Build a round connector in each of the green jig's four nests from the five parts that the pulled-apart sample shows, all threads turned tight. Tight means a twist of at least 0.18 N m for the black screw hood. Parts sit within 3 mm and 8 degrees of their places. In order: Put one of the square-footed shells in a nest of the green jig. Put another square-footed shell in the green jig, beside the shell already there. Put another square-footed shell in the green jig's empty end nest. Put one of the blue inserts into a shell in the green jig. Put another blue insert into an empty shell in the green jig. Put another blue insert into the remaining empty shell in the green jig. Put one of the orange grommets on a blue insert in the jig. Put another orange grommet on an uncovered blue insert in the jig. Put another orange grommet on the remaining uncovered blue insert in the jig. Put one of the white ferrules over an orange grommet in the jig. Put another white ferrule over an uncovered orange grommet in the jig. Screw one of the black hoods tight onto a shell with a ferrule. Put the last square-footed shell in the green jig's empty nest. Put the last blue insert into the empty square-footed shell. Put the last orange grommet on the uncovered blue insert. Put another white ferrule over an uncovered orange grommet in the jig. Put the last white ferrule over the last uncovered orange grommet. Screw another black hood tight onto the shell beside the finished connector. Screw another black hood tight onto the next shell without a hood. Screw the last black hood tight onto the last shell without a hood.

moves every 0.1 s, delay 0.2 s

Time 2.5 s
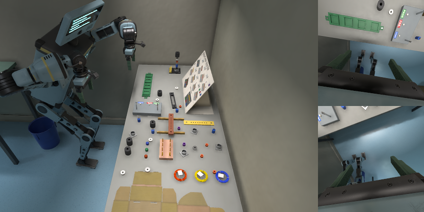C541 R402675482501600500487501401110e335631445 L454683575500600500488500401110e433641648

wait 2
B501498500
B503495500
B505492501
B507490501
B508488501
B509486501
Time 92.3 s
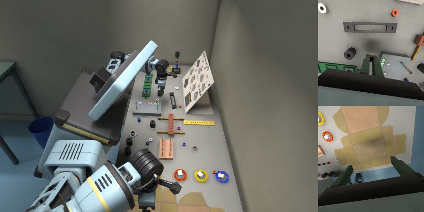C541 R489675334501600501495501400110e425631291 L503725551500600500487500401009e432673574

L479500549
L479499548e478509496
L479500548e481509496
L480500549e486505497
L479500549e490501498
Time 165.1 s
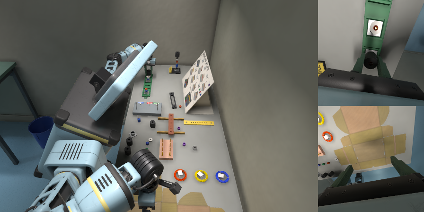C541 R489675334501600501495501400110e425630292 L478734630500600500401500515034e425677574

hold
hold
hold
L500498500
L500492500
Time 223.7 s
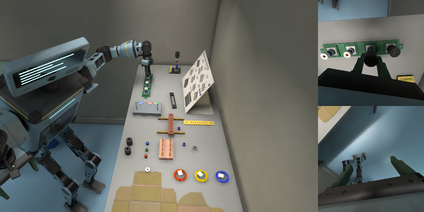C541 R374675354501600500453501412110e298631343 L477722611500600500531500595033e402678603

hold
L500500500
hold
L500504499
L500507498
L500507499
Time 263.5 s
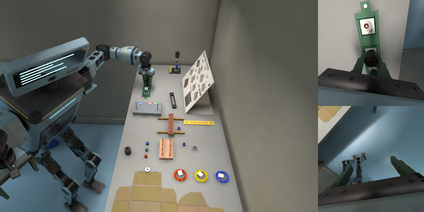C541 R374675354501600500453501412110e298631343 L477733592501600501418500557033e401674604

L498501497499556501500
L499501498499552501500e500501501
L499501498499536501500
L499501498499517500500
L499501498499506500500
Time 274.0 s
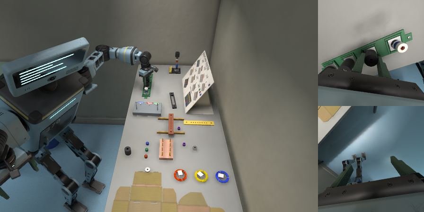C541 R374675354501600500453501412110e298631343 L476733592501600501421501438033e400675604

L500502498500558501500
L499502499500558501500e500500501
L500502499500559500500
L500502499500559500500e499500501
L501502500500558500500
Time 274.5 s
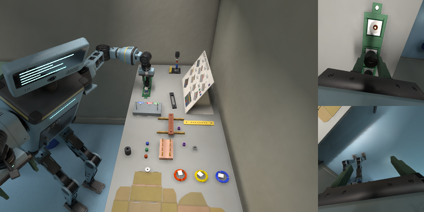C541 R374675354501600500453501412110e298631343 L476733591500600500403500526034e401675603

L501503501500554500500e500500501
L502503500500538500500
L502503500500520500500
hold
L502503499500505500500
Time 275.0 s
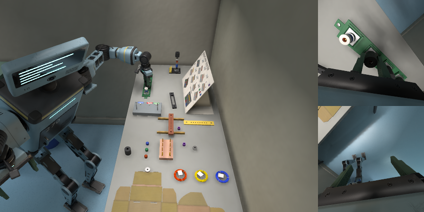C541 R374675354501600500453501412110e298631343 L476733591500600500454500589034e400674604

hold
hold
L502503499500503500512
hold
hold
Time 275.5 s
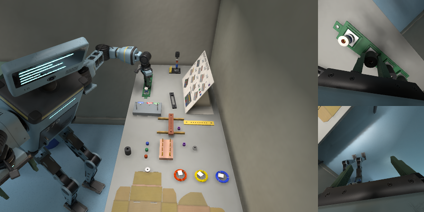C541 R373675354501600500453501412110e298631343 L476733591500600500457500590034e401674604

hold
L499494500500499500500
L499484500500495500500
L500477498500493500500e499502501
L501474495500491500500
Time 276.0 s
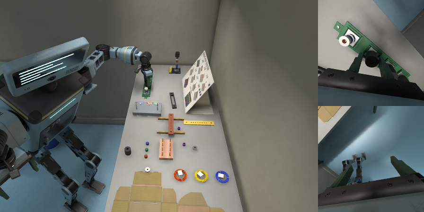C541 R374675354501600500453501412110e298631343 L476732591500600500458500591046e401674604

L501476488500490500504
L502480480500491500500
L503485471500490500500
L503490462500487500500
L503495456500485500500
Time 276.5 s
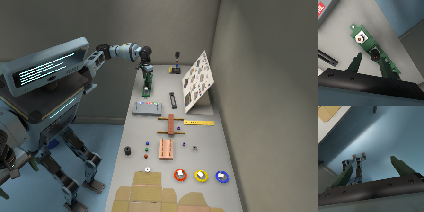C541 R374675354501600500453501412110e298631343 L477719582500600500441500581050e404673603

L503498451500484500500e523499495
L503500448499484500500e526499492
L503500447499483500500e528497490
L502500448500483500500e530496488
L501500448500483500500
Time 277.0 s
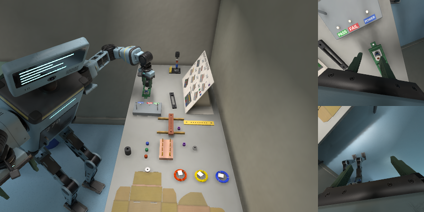C541 R374675354501600500453501412110e298631343 L479717556500600500420500560050e416672599

L499500448499483500500
L498500447499483500500
L498500448499483500500
L496500448500483500500
L495500448500483500500e535493473
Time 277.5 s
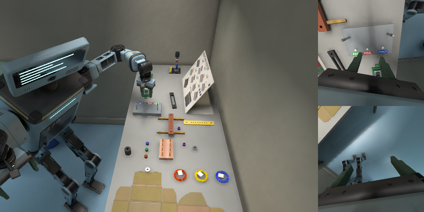C541 R374675354501600500453501412110e298631343 L479717530500600500406500535050e430670592

L494500448499483500500e533492470
L493500448499483500500
L491501449500483501500
L489500449500483500500
L488500449499483500500e526495460
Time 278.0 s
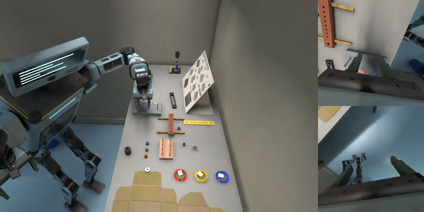C541 R374675354501600500453501412110e298630343 L476717502500600500400500505050e449667576

L487500449499483500500e523492459
L487500450500483500500
L486500450500483500500
L485500450499483500500
L484500451499483500500e512497452
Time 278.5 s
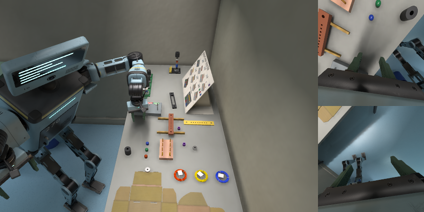C541 R374675354501600500453501412110e298630343 L469717474500600501404500473050e463664553

L483501452500484500500e509496453
L484502456500485500500e505496453
L486503460499486500500
L488509467499488500500
L490515474500490500500
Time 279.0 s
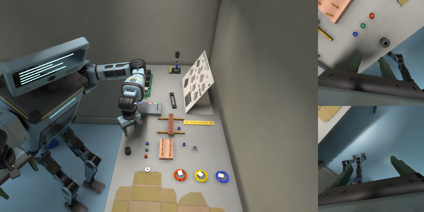C541 R374675354501600500453501412110e298630343 L460718448500600501416500446050e469662526

L493518480500491500500
L495522486499491500500
L497526492499492500500
L499528497499495500500e500512495
L500526499
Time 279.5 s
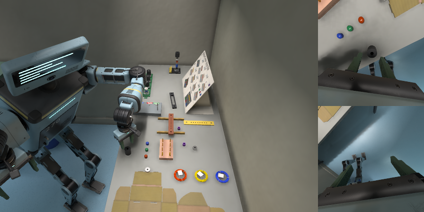C541 R374675354501600500453501412110e298630342 L456729436500600500429500430050e469668512

L500520500
L500512500500500500500
hold
L500501500
hold
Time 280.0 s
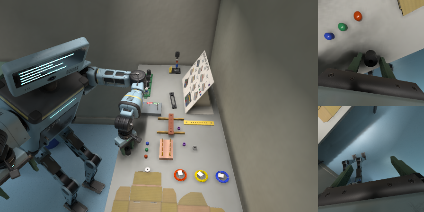C541 R374675354501600500453501412110e298631343 L456738436500600500430500429050e469672511

hold
hold
L500500500500500500481
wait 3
L500498500
L500489500500500500497
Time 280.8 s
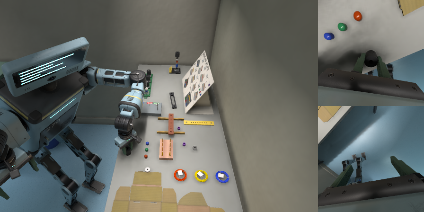C541 R374675354501600500453501412110e298631343 L456738436500600500430500429033e469672511

L500479501500499500500
L501473504500495500500
L503471508500491500500
L505473515500489500500e501484517
L507478522501489500500e500484521
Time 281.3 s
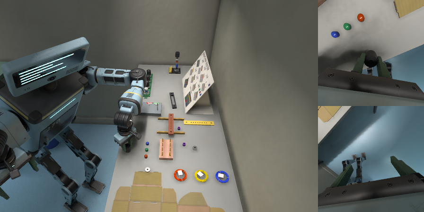C541 R374675354501600500453501412110e298631343 L456731437500600500432500427033e469669512

L509485530501488500500
L512490535500486500500
L513497542500485500500
L514497545500484500500
L514499549500483500500
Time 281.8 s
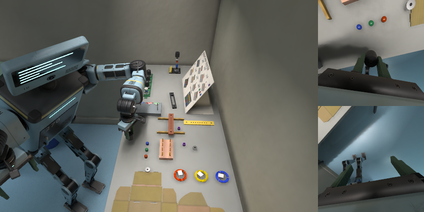C541 R374675354501600500453501412110e298630342 L460720450500600500450500413033e469663526

L514500550500483500500e487501549
L513501551500483500500e483501548
L512500551501482500500e480502548
L512499551500482500500e476502547
L511501551500483501500
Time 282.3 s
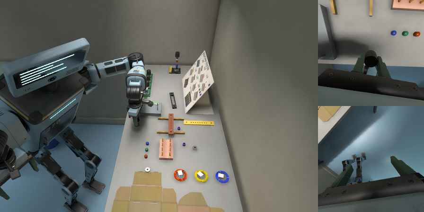C541 R374675354501600500453501412110e298631343 L468720479500600500483500401033e460664559

L510500551501482500500
L508500552501482500500
L507500552500483500500
L506500552500483500500
L505500552501482500500
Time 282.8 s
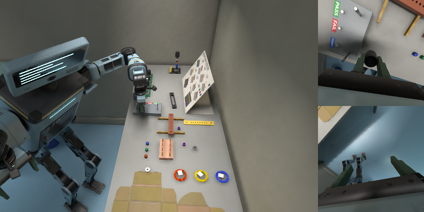C541 R374675354501600500453501412110e298631343 L473720504500600500514500401033e448667577

L504500552501482500500
L503499552500483500500
L502499552500483500500
Re501500500 L501500552501482500500e466508517
L501500552501482500500
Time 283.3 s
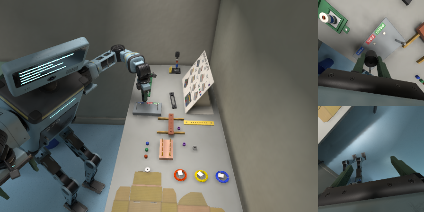C541 R374675354501600500453501412110e298631343 L476719533500600500545500411033e428670594

L501500550500483500500
L500501547500484500500
L499502540500487500500
L499503533501489500500e484505503
L500504522501492500500
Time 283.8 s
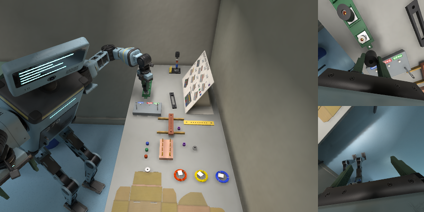C541 R374675354501600500453501412110e298631342 L476720561500600499571500430033e411673601

L500506513500492500500
L500505506500475500500
L500502501501456500500
L501500499501447500500e500501499
L501500499500445499500
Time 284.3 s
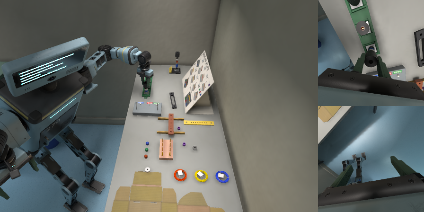C541 R374675354501600500453501412110e298631342 L475722572500600500588500452033e405674603

L500500500500444499500
L499500500500447500500e499501499
L500500500499459500500
L501500500499472500500
L500499500500486500500
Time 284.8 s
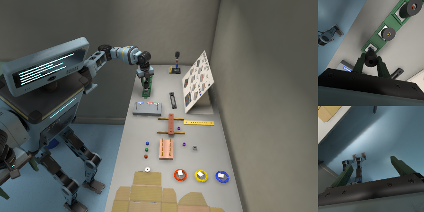C541 R374675354501600500453501412110e298631343 L475722572500600500584500554033e406675603

hold
L500500500
L500501500500500500500
hold
hold
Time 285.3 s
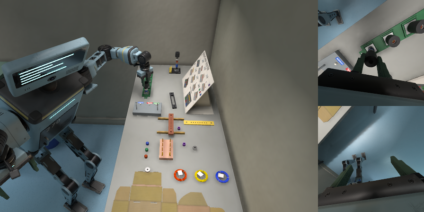C541 R374675354501600500453501412110e298631343 L476722572500600500573500569033e406674603

L499503500
L499507500
L499507500
L500506500
L500508499
L500510499
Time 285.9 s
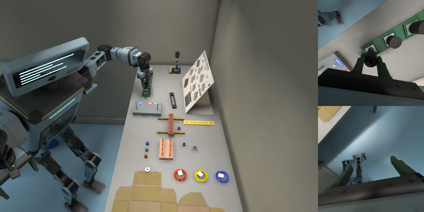C541 R374675354501600500453501412110e298631343 L475724572500600500572500569033e405674603

L500511500e499503499
L500511500e498504500
L500511500
L500510500500503500500
L500506500500523500500
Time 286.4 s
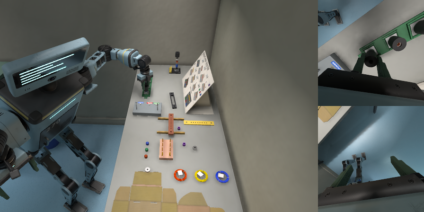C541 R374675354501600500453501412110e298631343 L475730571500600500572500569033e405675603

L499504500500544500500
L500502500500554500500e499501499
L500502500500556500500
L500502500500556500500
L500502499500556500500e501499499
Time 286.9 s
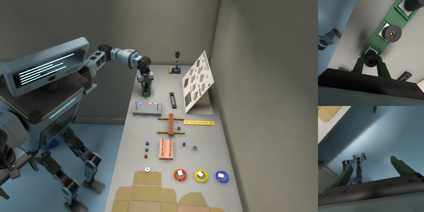C541 R374675354501600500453501412110e298631342 L475732572500600500597500522033e405675603

L500502499500556500500
L500502499500556500500e501500501
L500502499500556500500
L500502499500556500500e501501500
L500502499500556500500
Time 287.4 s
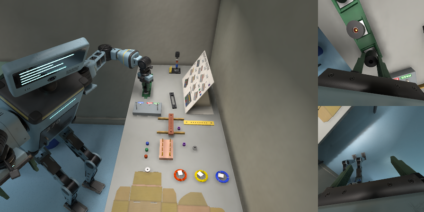C541 R374675354501600500453501412110e298631343 L475732572500600500561500421033e405674603

L500502499500556500500e501501500
L500502499500556500500
L500502499500556500500
Re500500499 L500502498499556500500e500501500
L500502498499557500500
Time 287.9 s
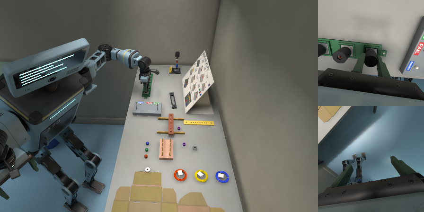C541 R374675354501600500453501412110e298631343 L476732572500600501473501404033e405674603

L500502498500557500500
L500502498500556500500e501500500
Re499497501 L500502499499556500500
L499502499499556500500e499501501
L499502499500556500500
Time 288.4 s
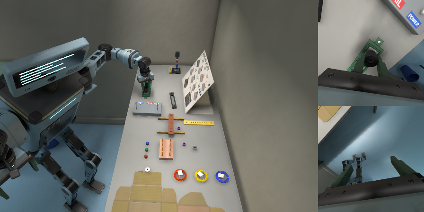C541 R374675354501600500453501412110e298631342 L476732572500600501403500475033e406673603

L499502499500557501500e500501501
L499502499499556501500
L499502499499556501500
L499502499500556500500e499501501
L499502499500556500500
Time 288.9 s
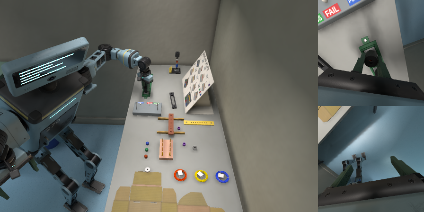C541 R374675354501600500453501412110e298630343 L475732572500600500429500571033e405673603

L499502499500551501500
L499502499500543501500e501502501
L499502499500526501500
L499502499500510501500
hold
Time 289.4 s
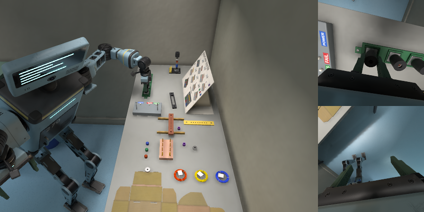C541 R374675354501600500453501412110e298630343 L475732572501600500516499599033e405673603

hold
L499502499499477500510
L499502499499454500500
L500502500499445500500e501501500
L501500500500445500500
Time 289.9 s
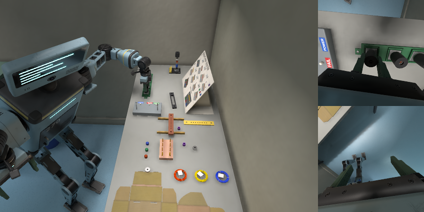C541 R374675354501600500453501412110e298630343 L475733571500600500501500600042e405673603

L500500500500445500500
L500500500500444500500e501501500
L500500500500444500500
L500499500500445500500e501502500
L500500500499445500500
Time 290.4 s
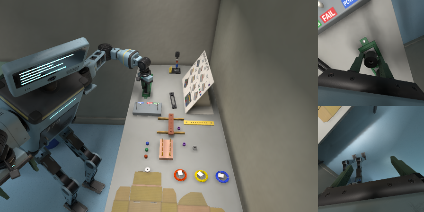C541 R374675354501600500453501412110e298631343 L475733571500600500415500552043e405673603

L500500500499444500500e500502500
L500500500500444500500
L500500500500445500500
Re500500499 L500500500500445500500e501501500
L500500500500444500500
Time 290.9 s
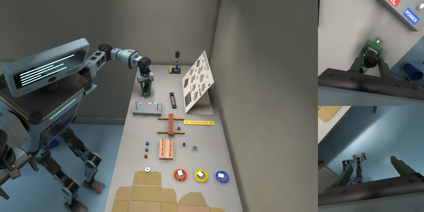C541 R374675354501600500453501412110e298631343 L475733571500600500412500453043e405673603

L500500500500444500500e501502500
L500500500499445500500
L500500500499445500500
Re500500499 L500500500500444500500e501502500
Re499497500 L500500500500444500500
